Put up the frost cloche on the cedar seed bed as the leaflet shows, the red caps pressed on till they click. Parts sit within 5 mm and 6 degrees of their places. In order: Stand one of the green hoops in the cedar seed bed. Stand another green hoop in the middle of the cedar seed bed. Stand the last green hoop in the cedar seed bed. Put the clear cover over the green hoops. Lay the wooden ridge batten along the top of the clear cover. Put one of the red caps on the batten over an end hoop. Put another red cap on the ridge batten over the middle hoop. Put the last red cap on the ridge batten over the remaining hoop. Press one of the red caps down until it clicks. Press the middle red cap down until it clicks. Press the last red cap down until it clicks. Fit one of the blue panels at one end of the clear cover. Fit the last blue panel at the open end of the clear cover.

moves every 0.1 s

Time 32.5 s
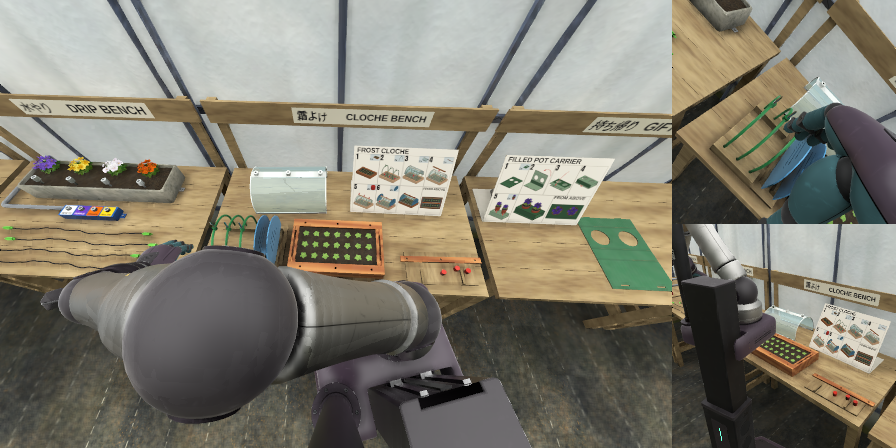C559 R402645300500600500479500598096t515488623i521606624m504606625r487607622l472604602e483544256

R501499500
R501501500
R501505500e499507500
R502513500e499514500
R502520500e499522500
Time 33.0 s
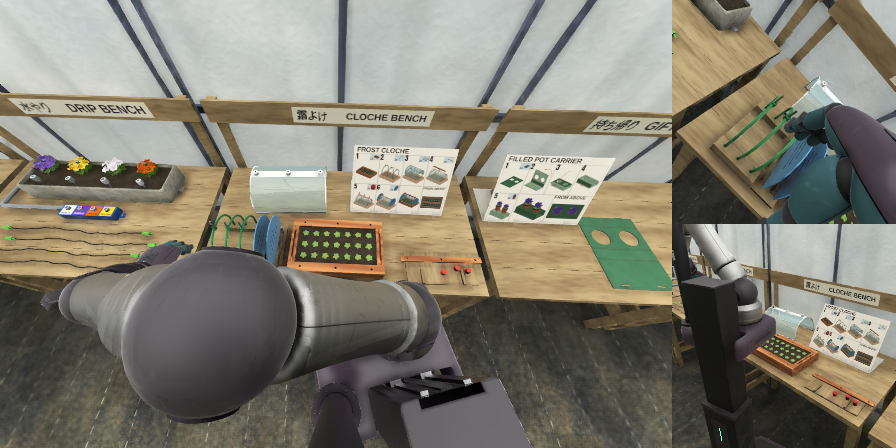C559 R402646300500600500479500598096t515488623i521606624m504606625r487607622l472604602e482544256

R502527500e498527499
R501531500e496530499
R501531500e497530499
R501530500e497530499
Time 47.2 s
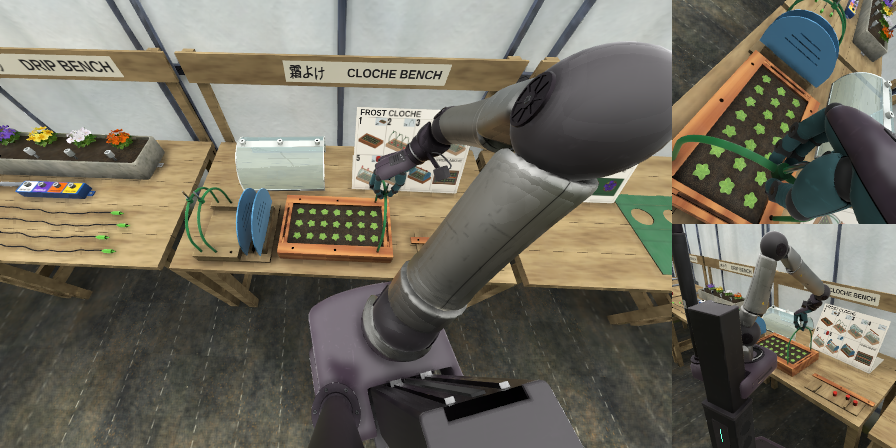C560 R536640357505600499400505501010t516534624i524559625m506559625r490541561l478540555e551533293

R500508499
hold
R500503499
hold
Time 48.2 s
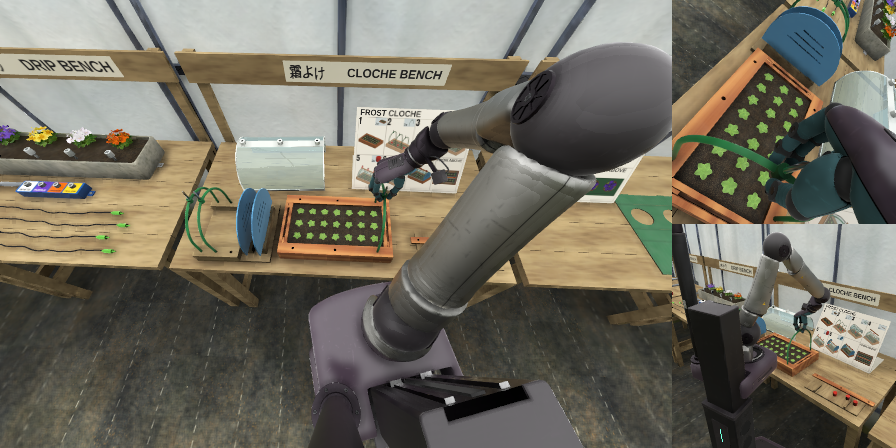C560 R536643357504600498400504501010t516534624i524559625m506559625r490541561l478540555e553534295

R499518499t499504499
R500519499
R500516499
R500511499t500502500i500499500m500499500
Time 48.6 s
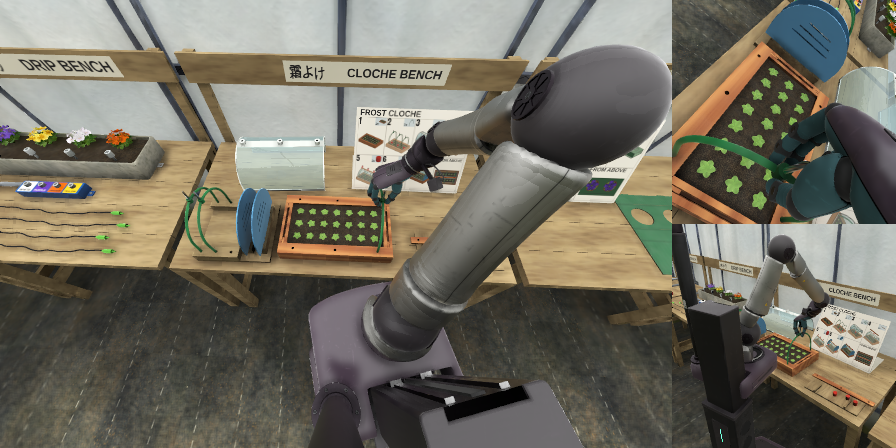C560 R536649357504600498400504501010t515534624i524559625m506559625r490541561l478540555e555535298

Rt501500500i501500500m500499500
R500502499t500498500i500502500m500502500
Rt500496500i500504500m500504500
Rt500491500i500509500m500510500r500500501l500500501
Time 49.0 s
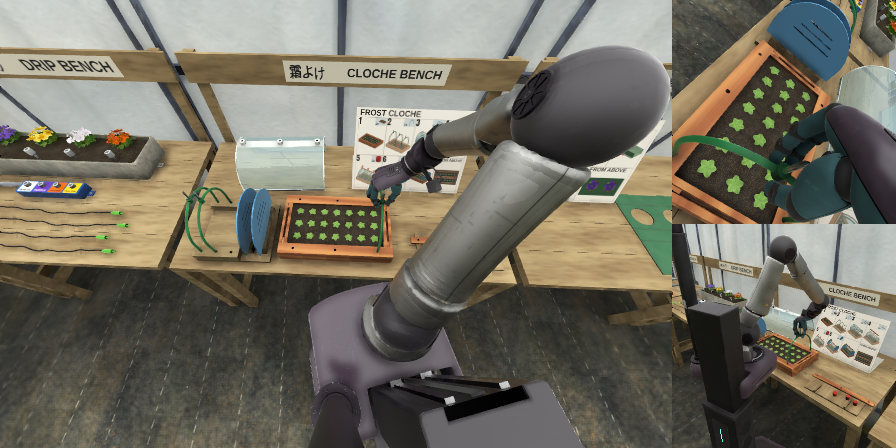C560 R536650357504600498400504501015t516531625i524562626m507561625r490541561l478540555e556536299

Rt499493500i500507500r500500502l500500502
Rm500505500l501499503
Rr500500502
Rr500500502l500500502
Rl500500501
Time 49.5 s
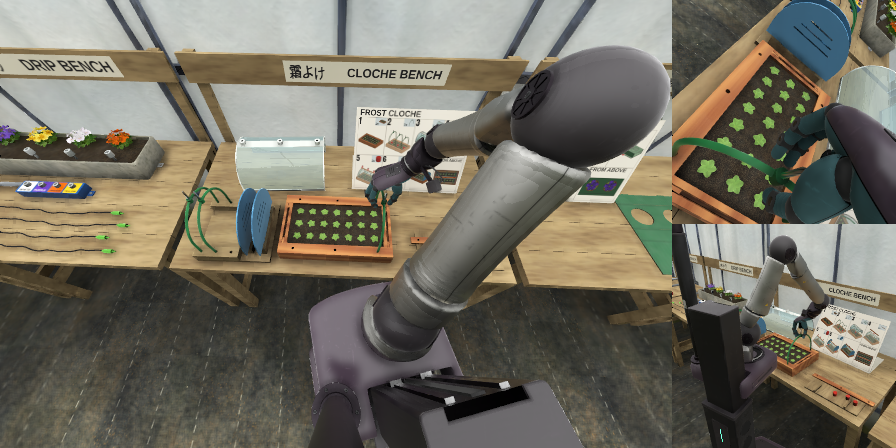C560 R536650357504600498400504501028t515525624i524568626m507568626r490541565l478539559e556536299

Rr500500502l500500501
Rr500499501
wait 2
R500489499
R500478499
R499461499
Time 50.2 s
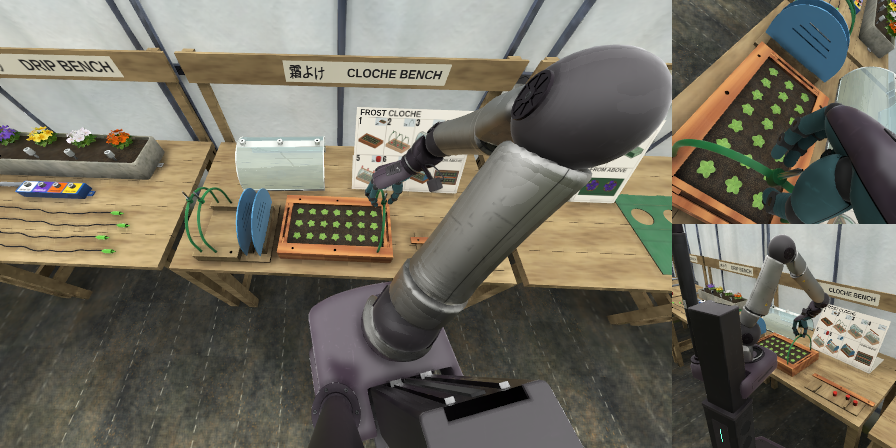C560 R535648357504600498400504501028t515525624i524568626m507568626r490540566l479539559e554535298

R494449499
R480447499
R462452499
R445464499500500501500
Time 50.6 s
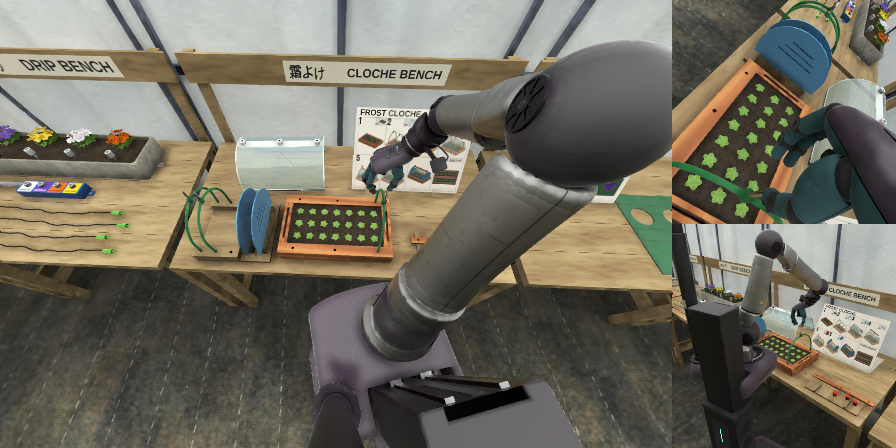C560 R530632357505600499400505501028t515525624i524568626m507568626r490540566l479539559e547531289

R434474500
R429483500
R426487499
R425489499
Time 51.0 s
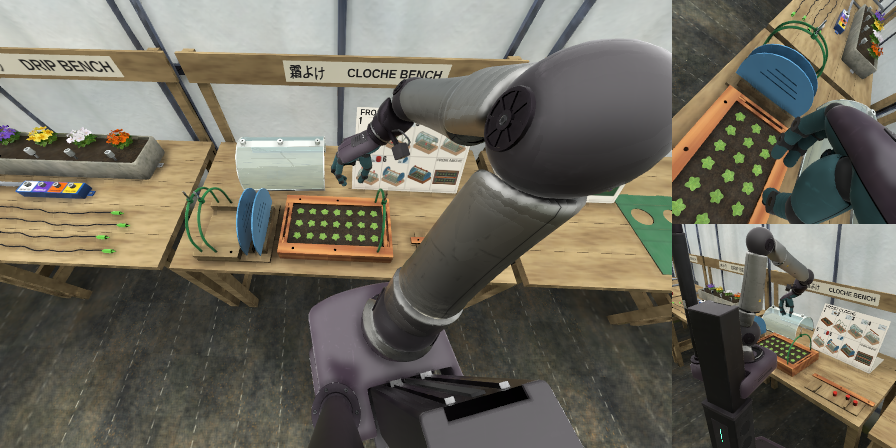C560 R508625358504600498400504501028t515525624i524568626m507568626r490540566l479539559e541529286

R425491498501501502500
R425493499
R425496498
R425498499
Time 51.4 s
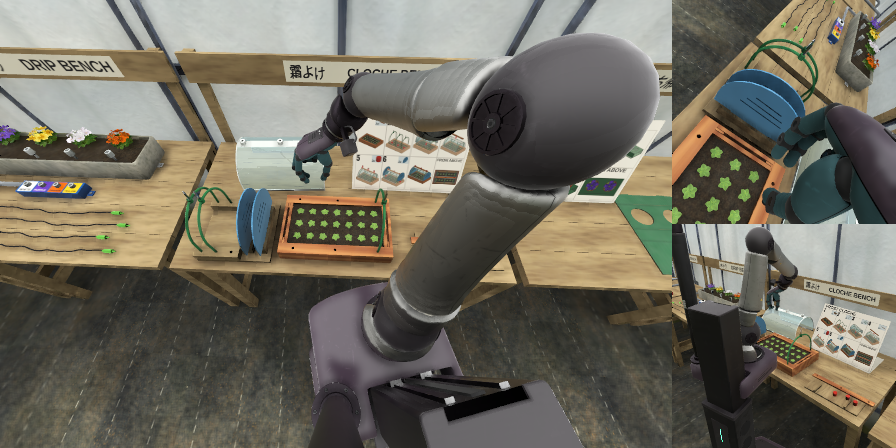C559 R484622358503600499400503502028t515525624i524568626m507568626r490540566l479539559e538530289

R424499499
R425501499501500502500
R425503499
R425505499501501502500
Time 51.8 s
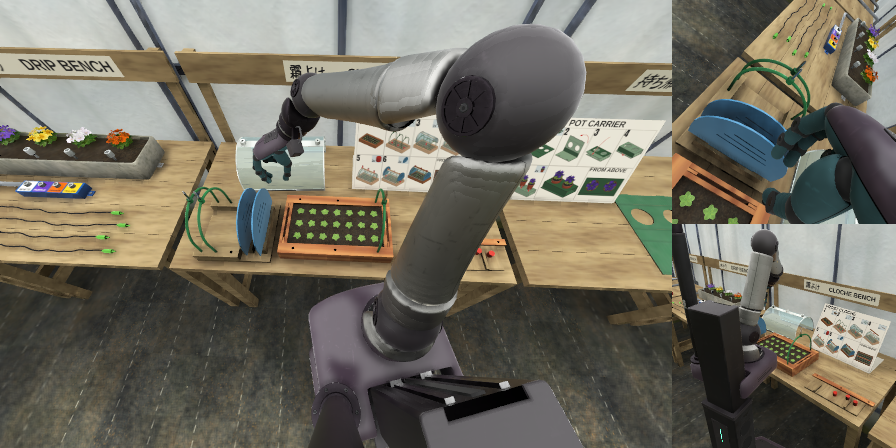C560 R459623358502600499400502502028t515525624i524568626m507568626r490540566l479539559e534532299

R425506499
R425507499
R426509499
R426510499
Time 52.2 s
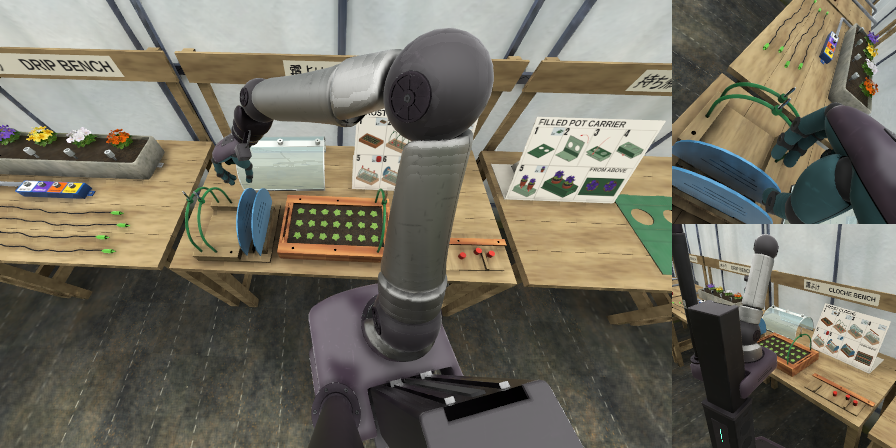C560 R434625358502600499400502502028t515525624i524568626m507568626r490540566l479539559e524537310

R427511500501501502500
R429513500
R434513500
R447513500
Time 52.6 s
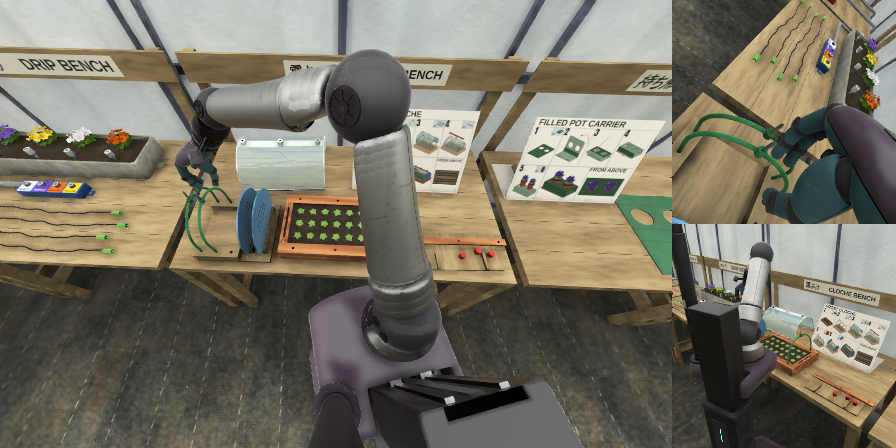C560 R410629358500600499400500503028t515525624i524568626m507568626r490540566l479539559e508545318

R462512499
R479508499
hold
hold
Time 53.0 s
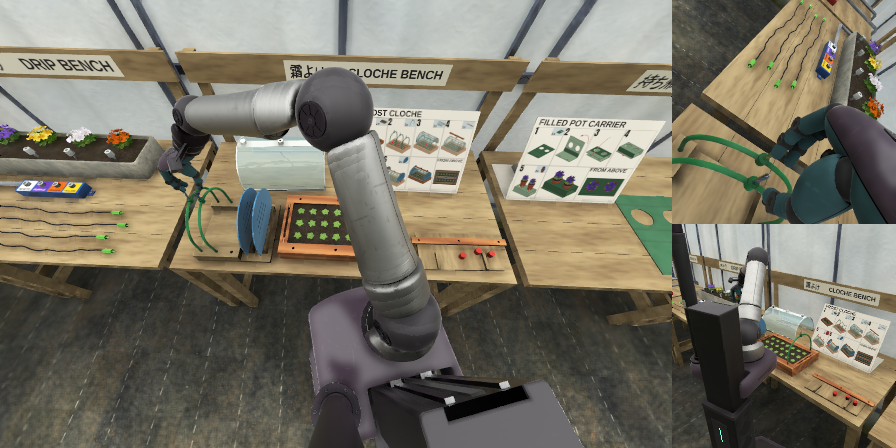C560 R400633358500600500400500503028t515525624i524568626m507568626r490540566l479539559e501550320

hold
hold
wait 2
R503498499
hold
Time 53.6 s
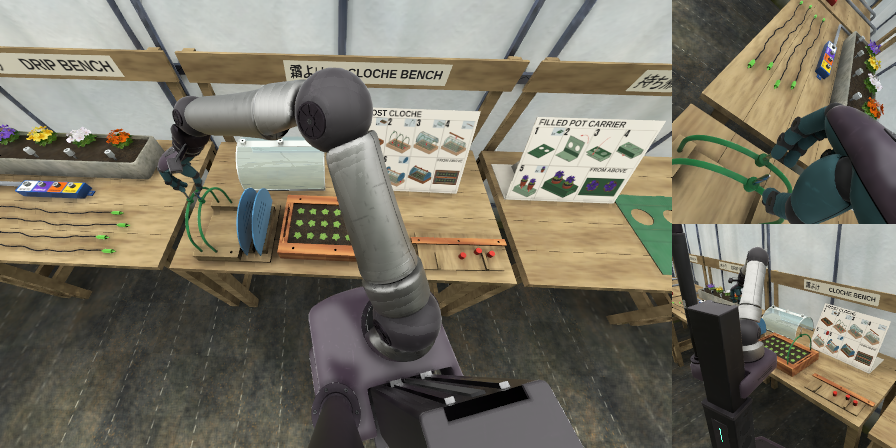C560 R400633358500600500400500503028t515525624i524568626m507568626r490540566l479539559e501550320

hold
hold
hold
R502510499
R502521500
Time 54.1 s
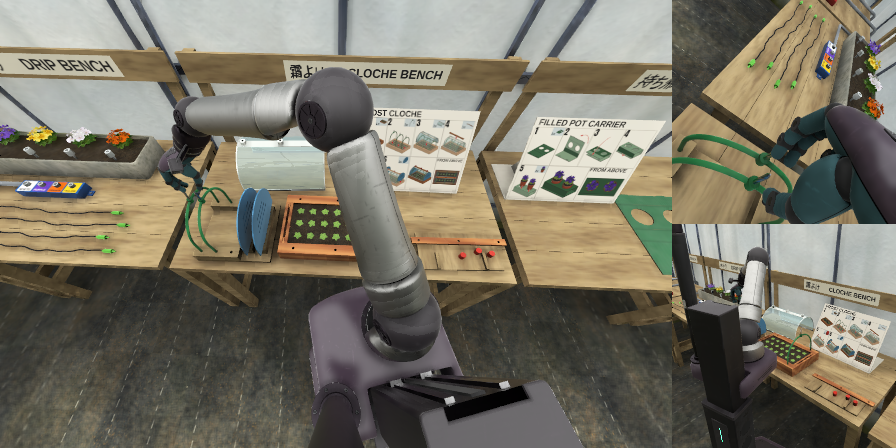C560 R401634358500600500400500503028t515525624i524568626m507568626r490540566l479539559e501550320

R502535500
R501541500t500502500i500499500m500499500
R501539499t500505499i500497499m500497499r500500499l500500499
R501531498r500500498l500500498
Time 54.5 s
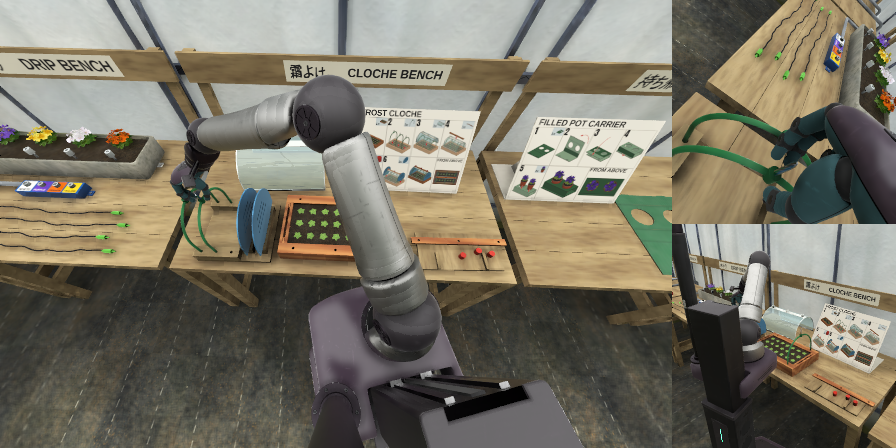C560 R401647358500600500400500503023t515528624i524566625m507567625r490540565l479539559e499555324

R502518499t500504499r500500497l501500497
R502508499t500501501i500499501m500498501r500500501l500500501
Rt500501500i499500500m500499500r500500501l500500501
Rt500502500i500499500m500499500r500501500l500501500
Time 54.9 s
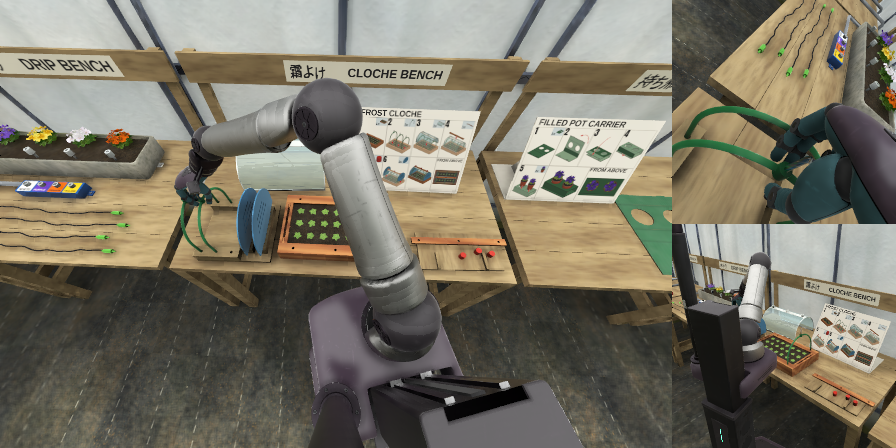C560 R401650358500600500400500503019t515530624i523565625m506564625r490540565l478539559e498556325

Rt500504500i500495500m500495500r500500501l500500501
Ri500497500
Ri500496500m500495500
Rt500504500i500496500m500495500
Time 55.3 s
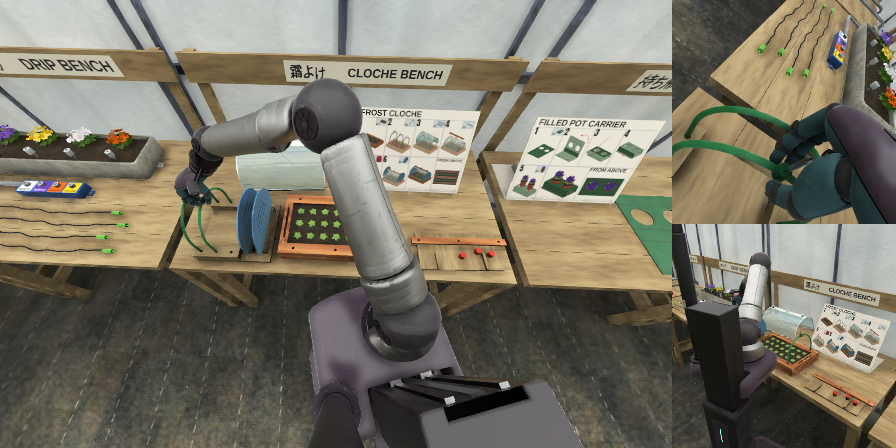C560 R401650358500600500400500503012t515533624i524561625m507560626r491540566l478539559e498556325

Rt500499500m500499500
Ri500496500
Ri500495500
Ri500495500
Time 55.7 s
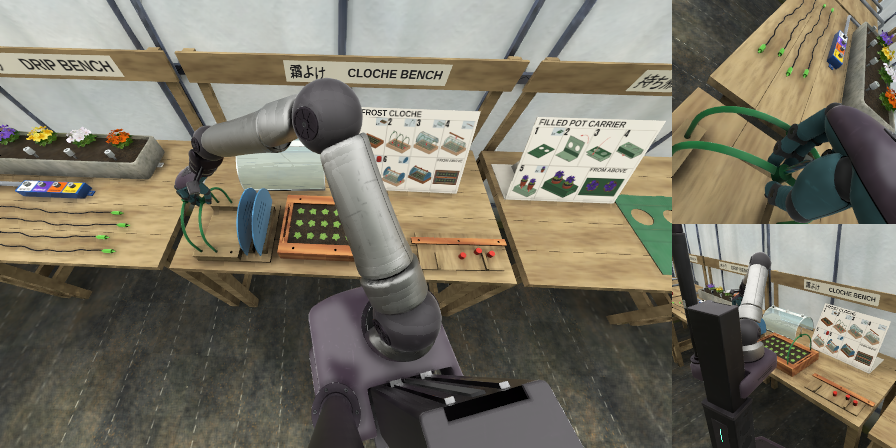C560 R401650358500600500400500503011t515531625i524557626m507559626r491540566l478539559e498556325

Rt500504499i500500499m500498499
Rt500507499i499500499m500497499r499501498l501500498
Rr500500497
Ri499498500l501500497
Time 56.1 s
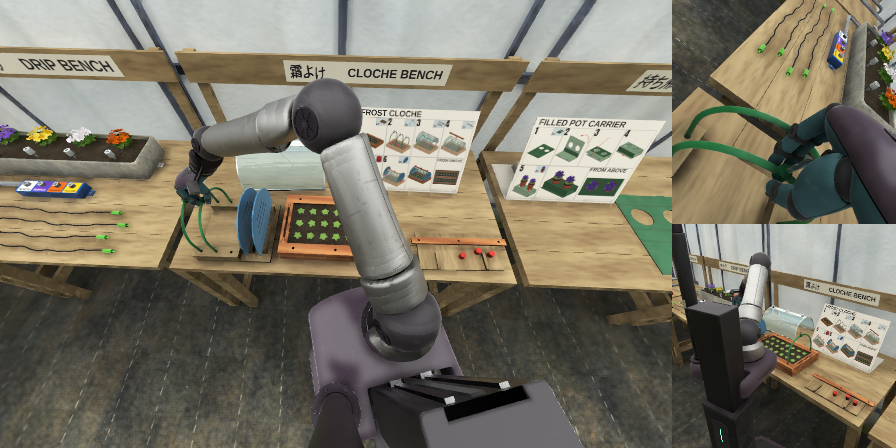C560 R401650358500600500400500503010t515534625i524558625m507559625r490540564l479539558e498556325

Rt501504499m499497499r500500497
Ri500497499l500501498
hold
hold
R501490499
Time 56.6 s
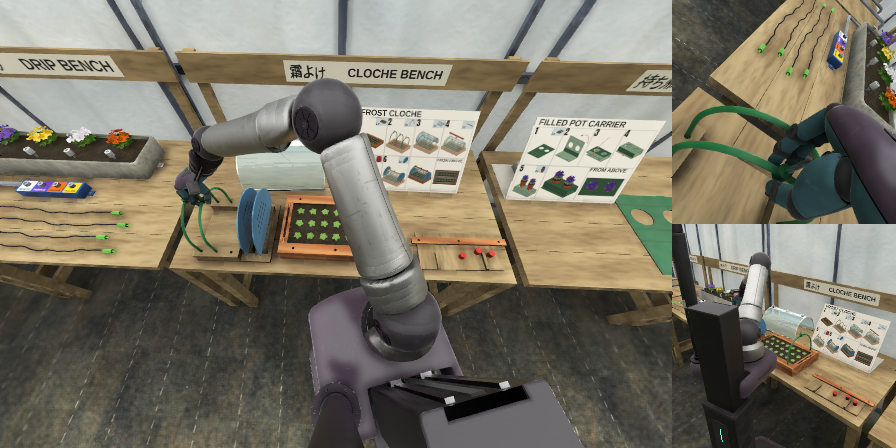C560 R401650358500600500400500503009t515533625i524557625m506558625r490540561l479540555e498556325

R500480499
R500469499
R502461499
R506450499
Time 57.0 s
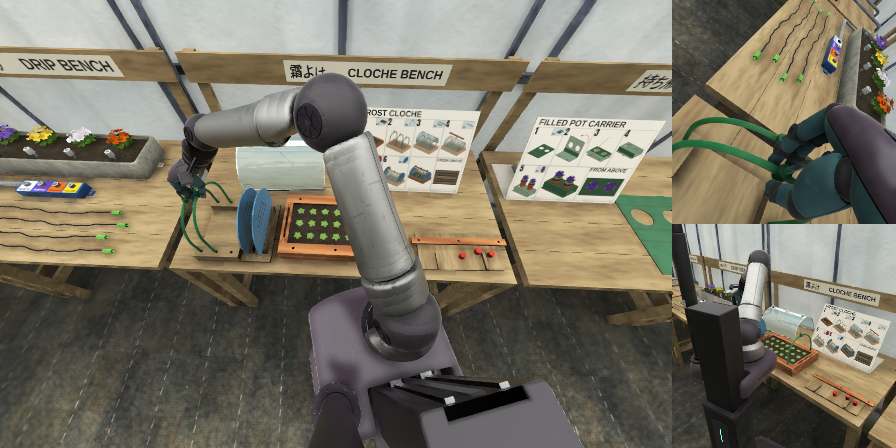C560 R401641358500600500400500503009t515533625i524557625m506558625r490540561l479540555e500553323

R512440498
R522435498500500501500
R533434497
R545440498e536470472
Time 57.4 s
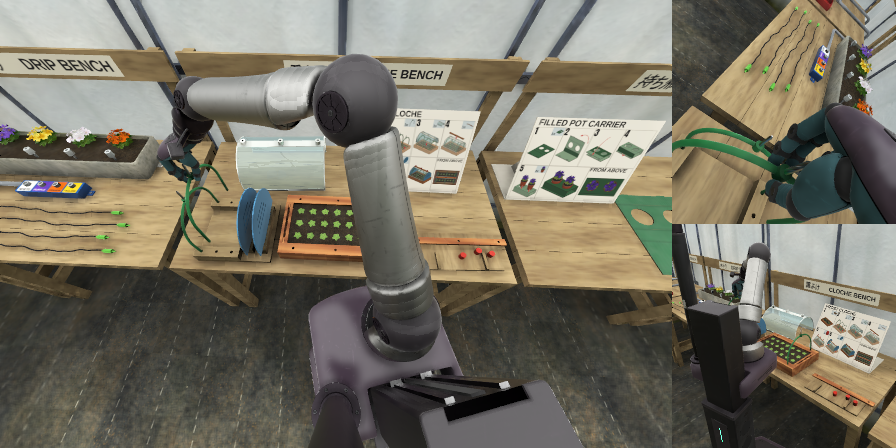C560 R408620358499600500400499503009t515533625i524557625m506558625r490540561l479540555e507545316

R554448498500500501500
R563461499
R569473500
R573487501
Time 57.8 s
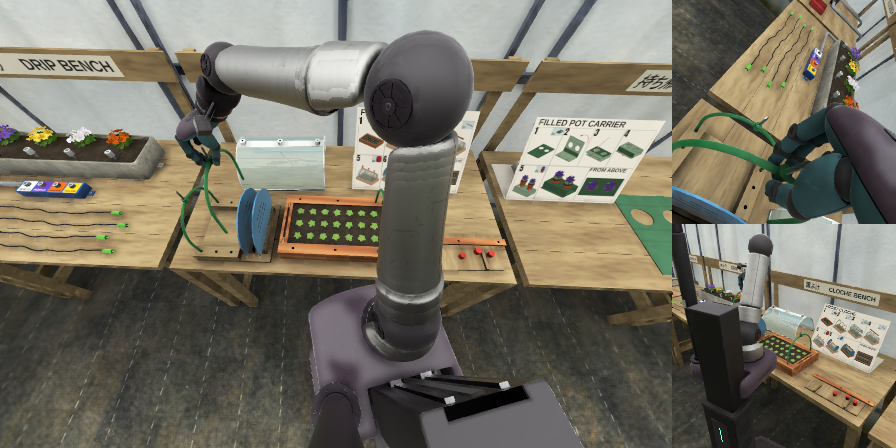C560 R427608358498600501400498504009t515533625i524557625m506558625r490540561l479540555e520536306

R575499502500500501500
R574511502
R574518503
R572524503
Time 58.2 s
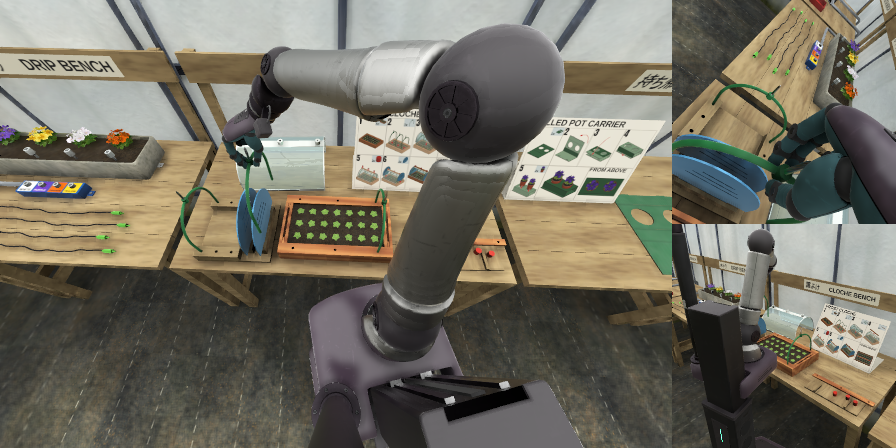C560 R451611359497600501400497504009t515533625i524557625m506558625r490540561l479540555e531531297

R571528503500501501500
R570532501
R569533500t499505499r500501499
R568535499
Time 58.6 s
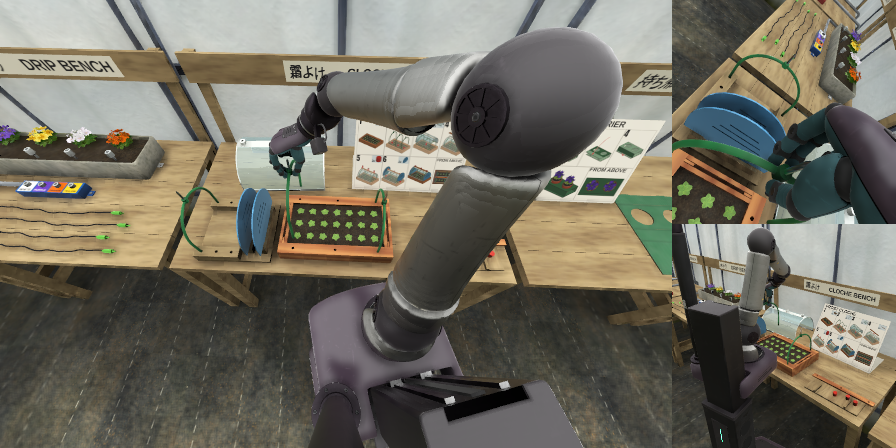C560 R473622360496600501400496504009t515533625i524557625m506558625r490541561l479540555e537530292

R567535498
R565534497
R561531496500500501500
R551525495
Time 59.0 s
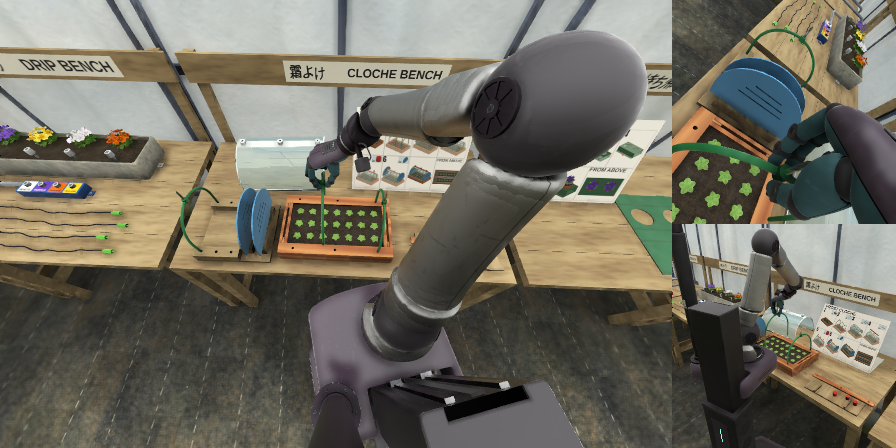C560 R494633359495600501400495504009t514533625i524557625m506558625r490541561l479540555e541531292

R538519496
R522511497
hold
R504501498
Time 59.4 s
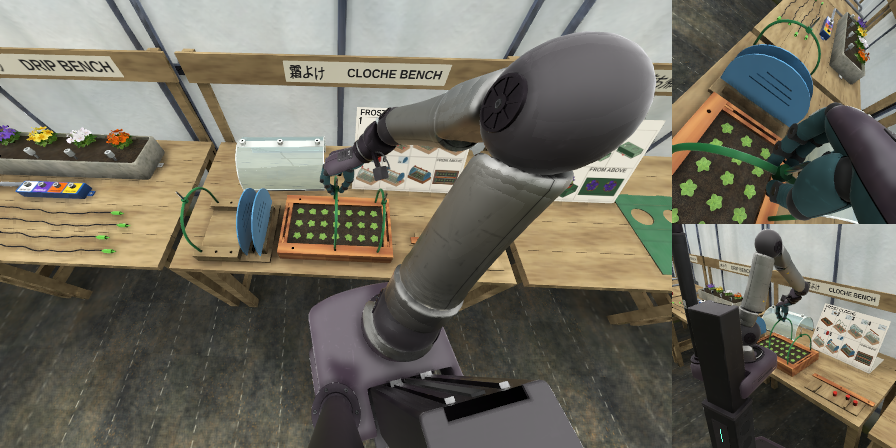C560 R501637359495600501400495504009t514533625i524557625m506558625r490541561l479540555e544531293

Rt501505499
R501499499
hold
hold
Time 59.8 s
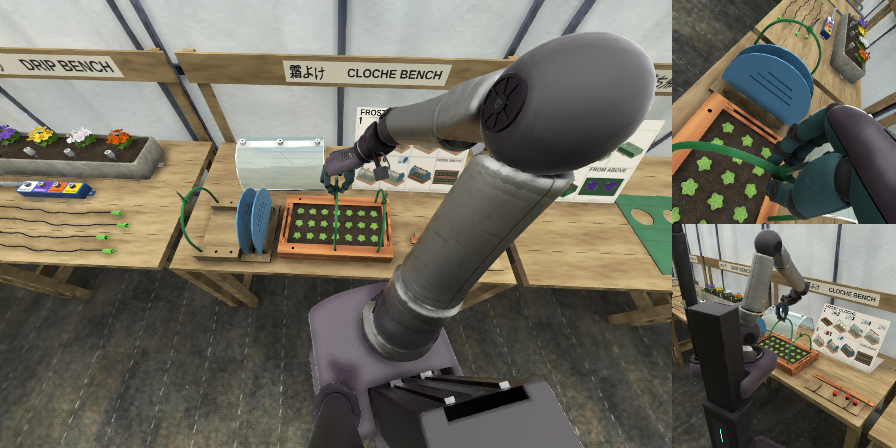C560 R501637359495600501400495504009t515533625i524557625m506558625r490541561l479540555e544531293

hold
R500499499
hold
hold
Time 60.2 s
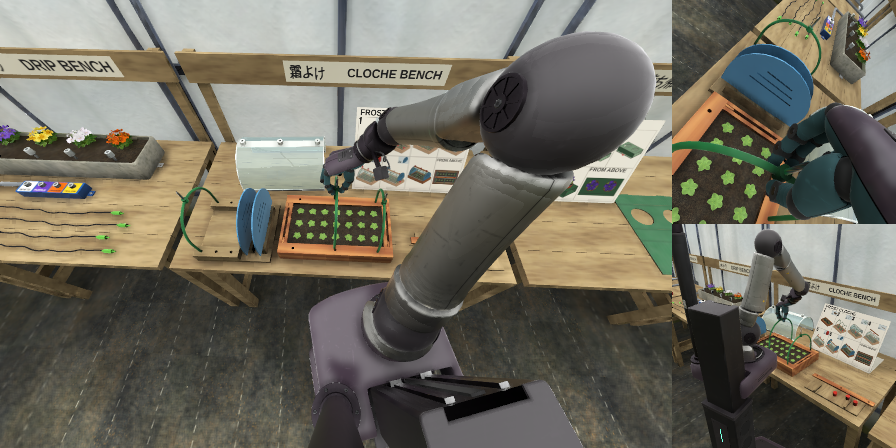C560 R501637359495600501400495504009t515533625i524557625m506558625r490541561l479540555e544531293

R500500499500501499500
R500502499
R499503499501502498500
R500504499501503497500
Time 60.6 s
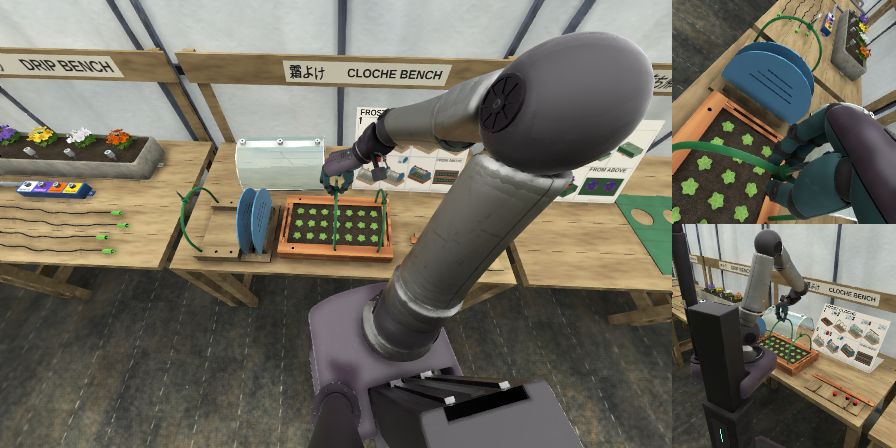C560 R501637359496600501400496506009t515533625i524557625m506558625r490541561l479540555e544531293

R500504499
R500505498501502498500
R500506498
R500507498
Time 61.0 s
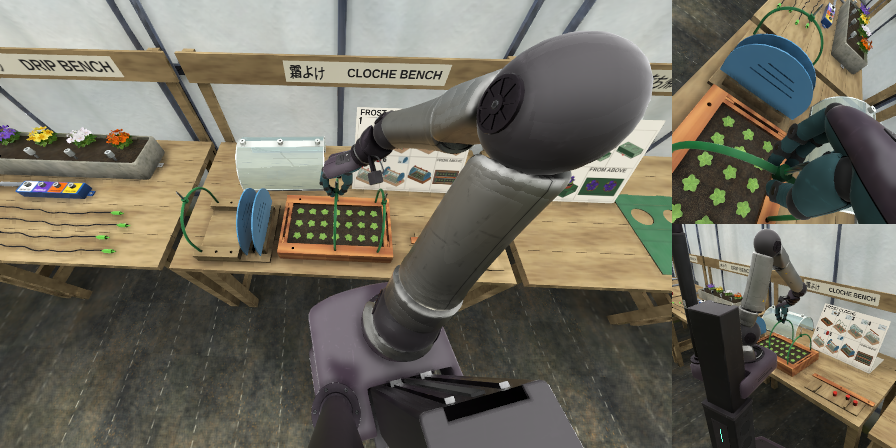C560 R501639358499600502400499508009t515533625i524557625m506558625r490541561l479540555e543531293

R500507499
R501507499
R501505499
hold
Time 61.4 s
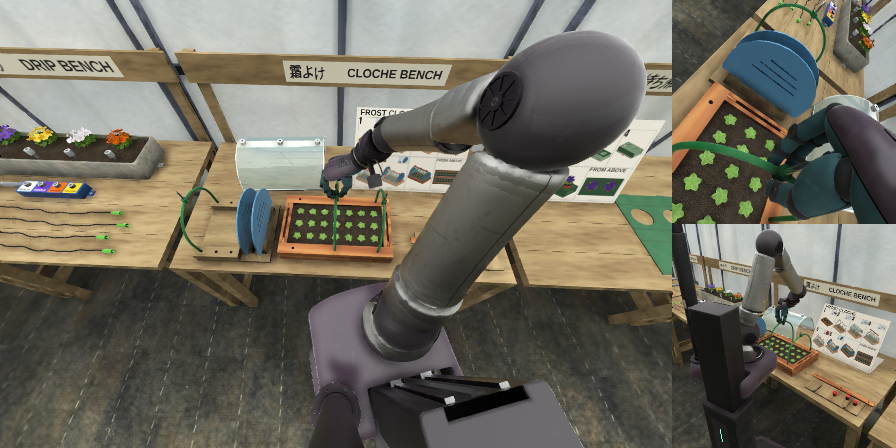C560 R501642358499600502400499508009t515533625i524557625m506558625r490541561l479540555e544532295

hold
hold
R500505499
R500511500
R500517500
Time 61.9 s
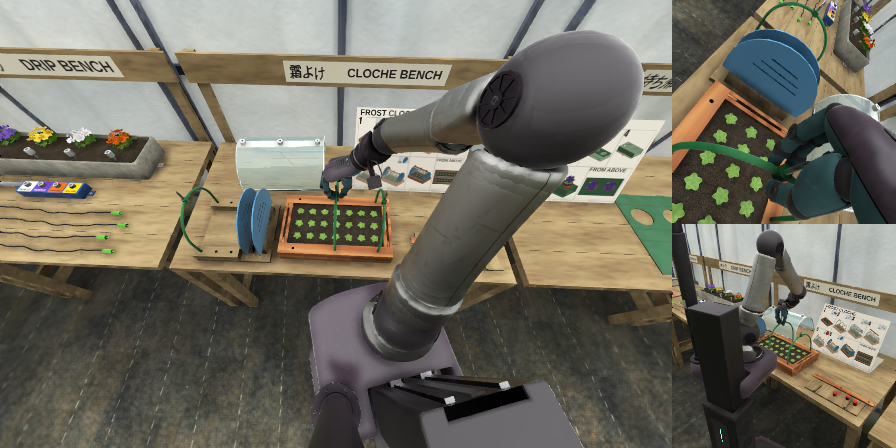C560 R501643358499600502400499508009t515533625i524557625m506558625r490541561l479540555e544532296

R500519500
R501517499500501500500
R501514499t501504499i499499500
R501508499t500501500i500499500m500499500
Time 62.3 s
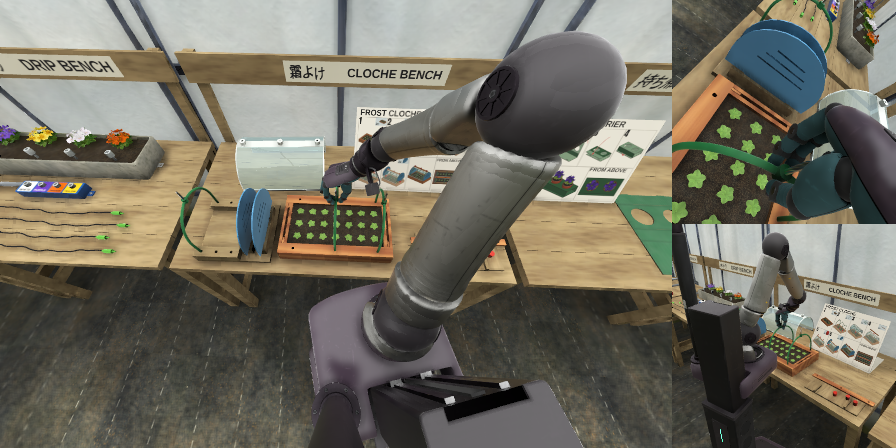C560 R501649359499600502400499509009t515533625i524557625m506558625r490541561l479540555e546534300

Rt500499500i500501500m500501500
Rt500497500i500503500m500503500
Rt500495500i500506500m500506500
Rt500491500i500511500m500510500r500500502l500500502
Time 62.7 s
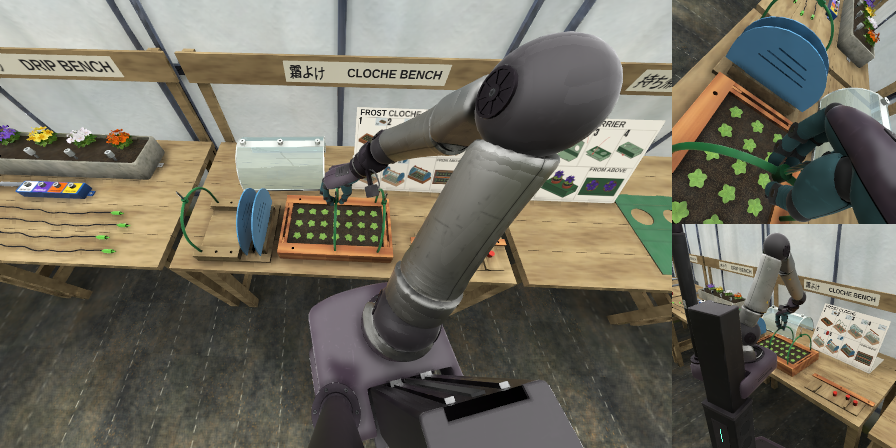C560 R501650359499600502400499509015t515531625i524560625m506561626r490541561l479540555e547534301

Rt500494500i500509500m500507500
Ri500505500r500500503
Rl500500502
Rr500500502
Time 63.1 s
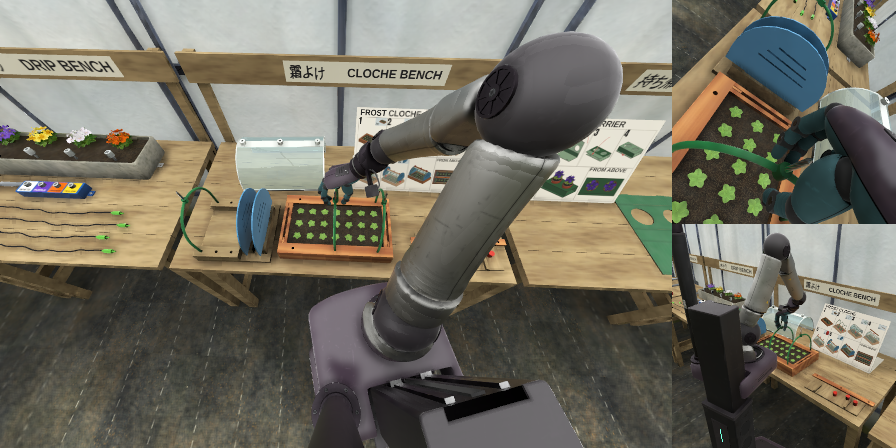C560 R501650359499600502400499509028t514525625i524568625m506568626r490541564l478540558e547534301

Rr500500502
Rl500499501
Rr500499501
Rr500499501
hold
Rl501500500
hold
R500495499
R500487499
R500472499
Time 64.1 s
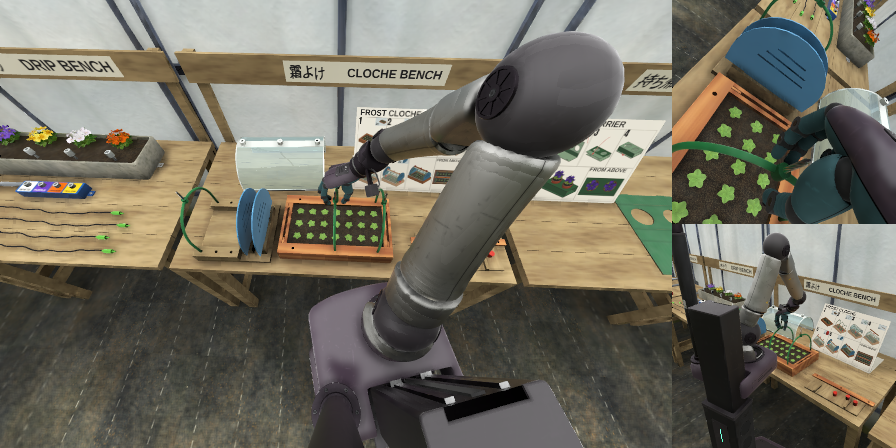C560 R501649359499600502400499509028t514525625i524568625m506568626r490540566l479539559e546534300

R499457499
R492448499
R479447499500499500500
R463454499
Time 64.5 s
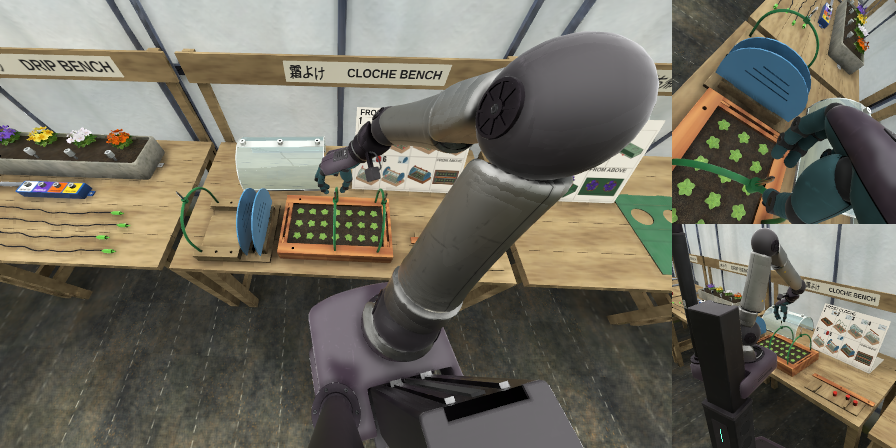C559 R498634359499600502400499509028t514525625i524568625m506568626r490540566l479539559e541530290

R448465498499499500500
R438476498499499500500
R432483499
R430488499500499500500
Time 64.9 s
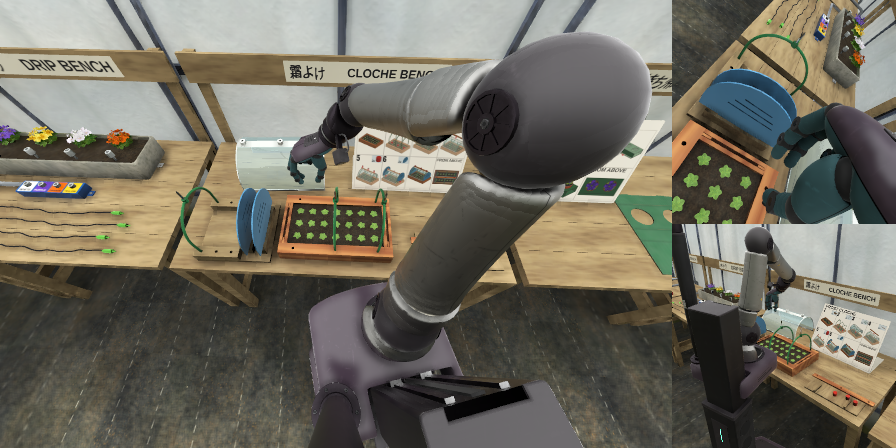C559 R480625359499600501400499508028t514525625i524568625m506568626r490540566l479539559e537529289

R429491498500499500500
R429494498
R429497498500499501500
R429499499500499501500
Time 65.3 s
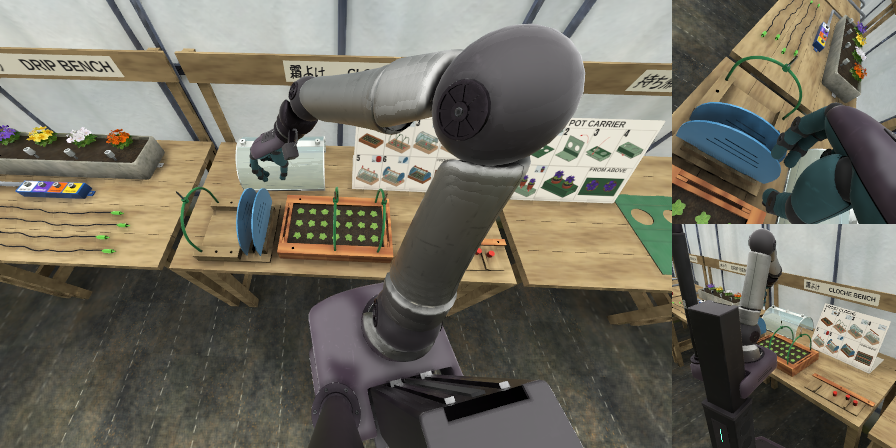C560 R457622359500600501400500507028t514525625i524568625m506568626r490540566l479539559e533532297

R430502499
R430503499500499500500
R430505499
R430507498500499500500
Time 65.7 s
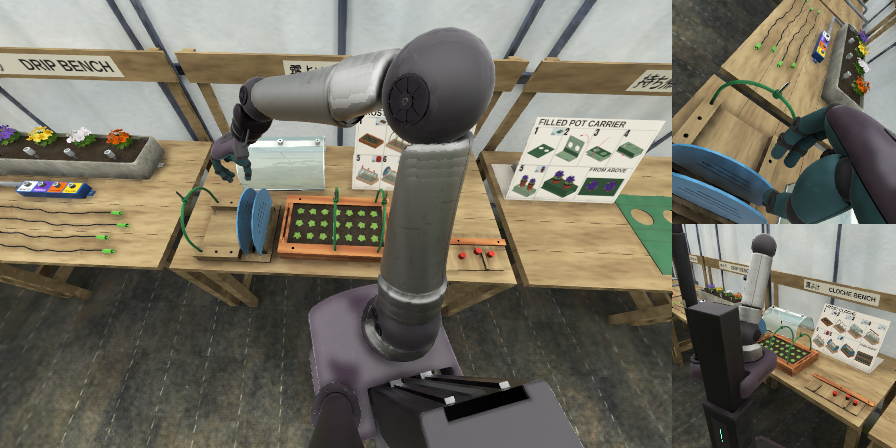C560 R434623359500600500400500505028t514525625i524568625m506568626r490540566l479539559e523536308

R430508499
R430510499500499501500
R431510499
R433512499500499501500
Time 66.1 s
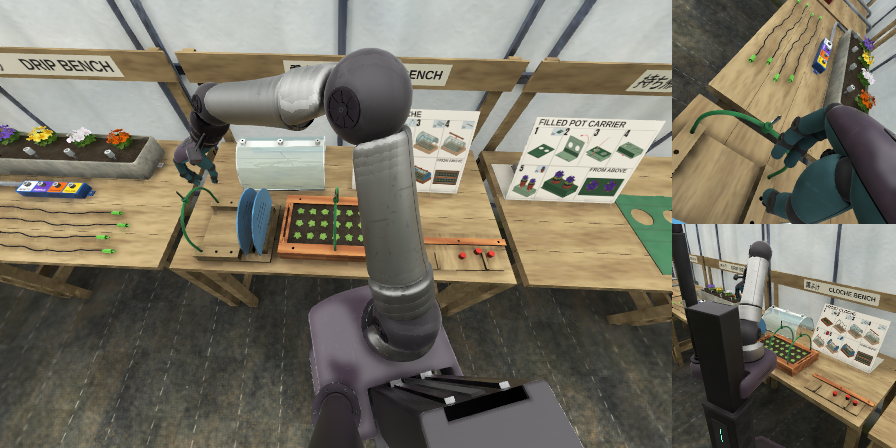C560 R410627358500600500400500504028t514525625i524568625m506568626r490540566l479539559e508544316

R436513499
R445513499
R458512499
R474509499
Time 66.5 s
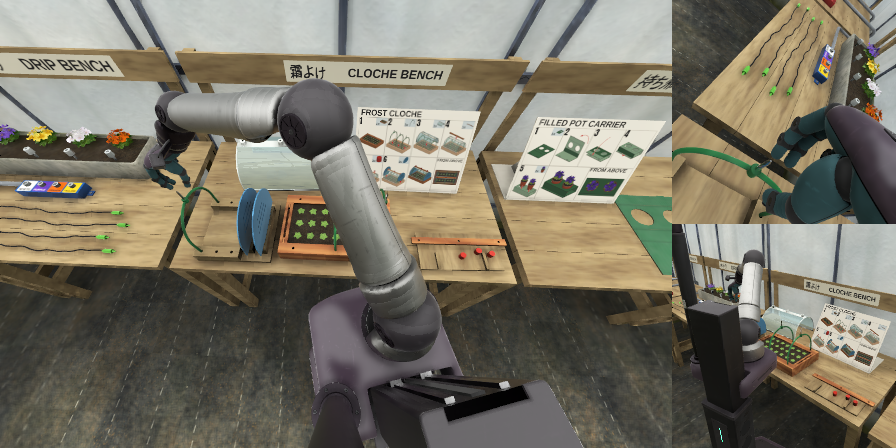C560 R391631358500600499400500504028t514525625i524568625m506568626r490540566l479539559e494554320

R488505499
hold
hold
hold
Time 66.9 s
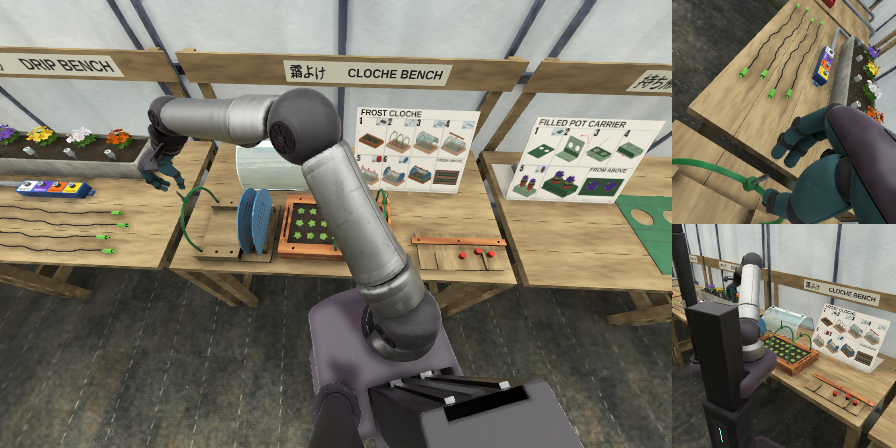C560 R388633358500600500400500504028t514525625i524568625m506568626r490540566l479539559e491556320

hold
hold
hold
R502498499
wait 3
R502509499
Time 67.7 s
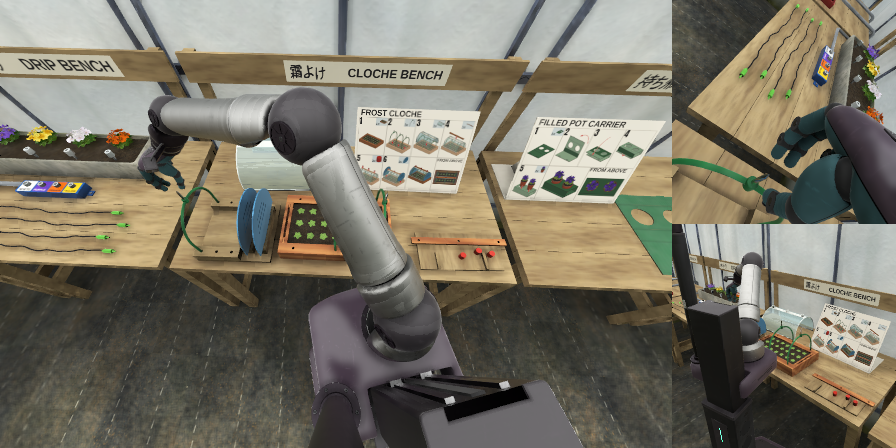C560 R388632358499600500400499504028t514525625i524568625m506568626r490540566l479539559e491556320

R502521499500499500500
R502535499
R502542499t501505500i500496500m501496500
R502539499t501507499i500498500m500497499r500500499
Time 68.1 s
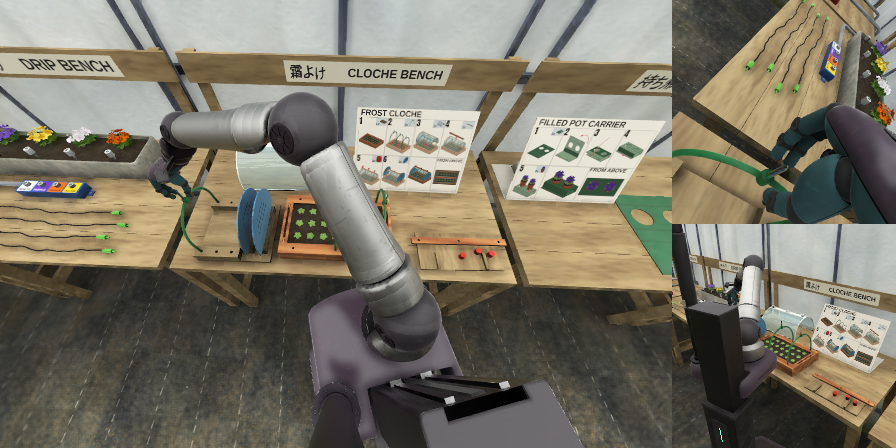C560 R388643358500600500400500503024t515527625i524566625m506566626r490540566l479539559e490559322

R502530499t500504500i500497500m500497500r499500500
R502518499t500505498i499498499m500498499r500500499
Rt500499500i500499500m500499500r500500501
Rt500499500
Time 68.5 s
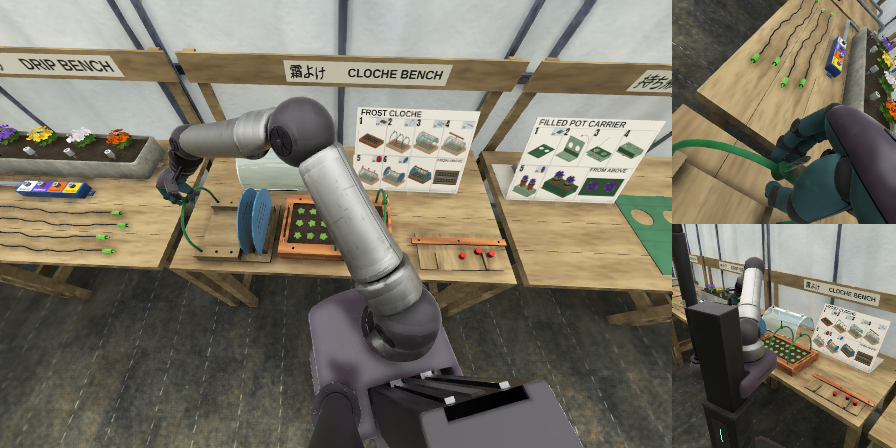C560 R388650358500600500400500503018t515531624i524564625m506564625r490540566l479539559e489562325

Rt500502501i500497501m500496501
Ri500496500m500496500
Rt500505500i500495500m500495500
Rt500505500i500494500m500494500
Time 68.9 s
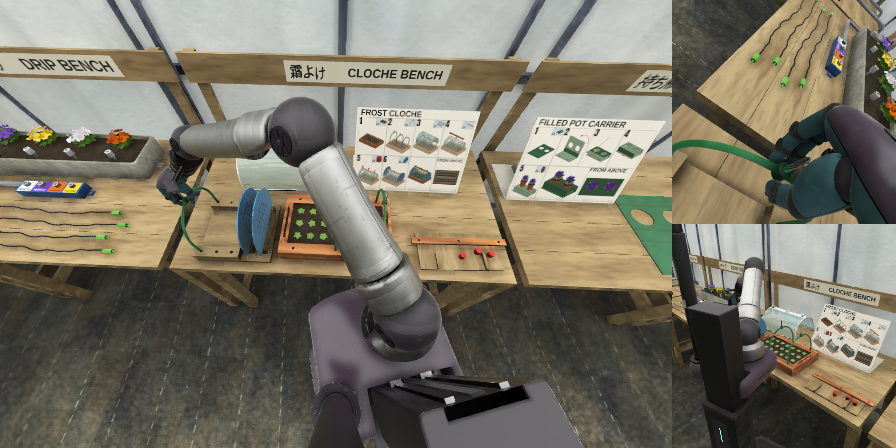C560 R388650358500600500400500503011t515533625i524560626m506560625r490540566l479539559e489562325

Rt500505500i500495500
Rt500501500i500498500m500499500
Rt500506498i499498499m500499499r500500498l500500499
Rm500499498r500500497l500500498
Rt500508498i499496499m500496499l500500497
Rm500495499r500500497
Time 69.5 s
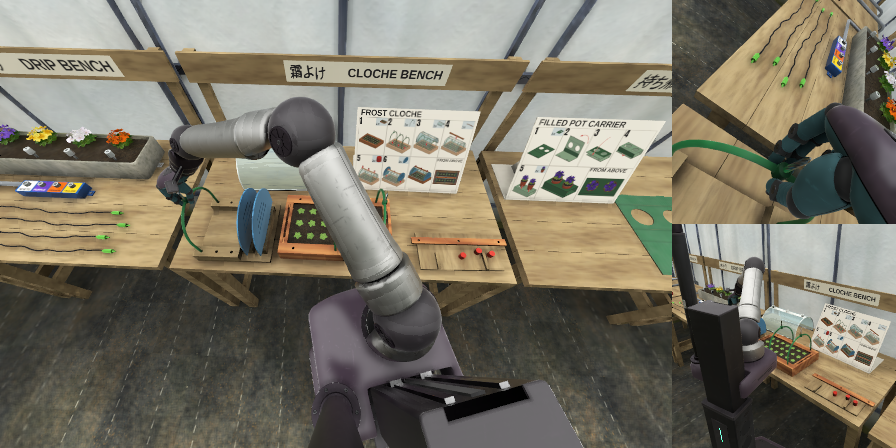C560 R388650358500600500400500503009t515535625i524559626m506559626r490540564l479539558e489562325

hold
Rm500496498r500501498l500501498
hold
hold
R501491499
